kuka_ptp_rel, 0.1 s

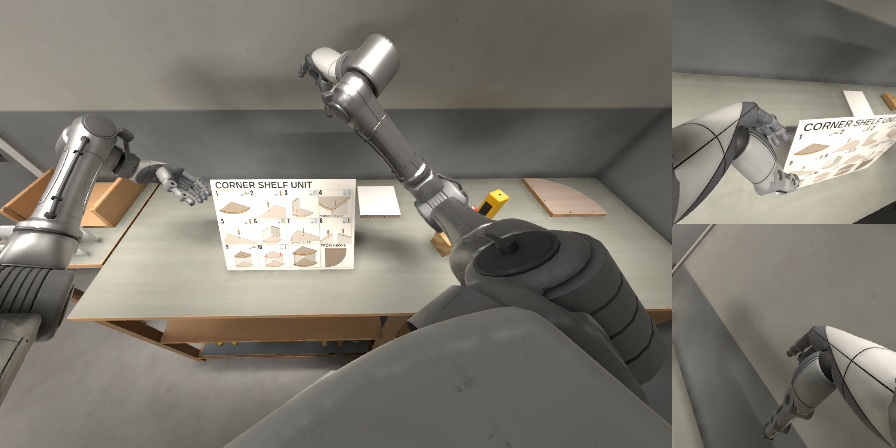R joints 36 42 -6 123 22 -79 26, 700 -334 449, 58 -6 -81, 81 12 57, 74, tips 9 -11 133, 16 112 134, 7 47 80, -11 43 71. L joints 66 20 -27 54 80 -92 27, 728 40 244, -67 -41 -62, -73 46 50, 54, tips 13 -16 134, 25 -86 136, 7 -86 135, -11 -86 131. Torso joints 825. Base. Head -32 50. Camera 123 -41 698, 54 -34 -77, -53 -85 0

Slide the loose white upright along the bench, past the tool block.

R: PTP_REL {A1 -2.13, A2 1.93, A3 1.00, A4 -1.29, A5 3.90, A6 2.91, A7 -3.90}
R: GRIP(73.4)
L: PTP_REL {A1 0.01, A2 0.01, A3 0.01, A4 -0.06, A5 0.02, A6 0.00, A7 -0.06}
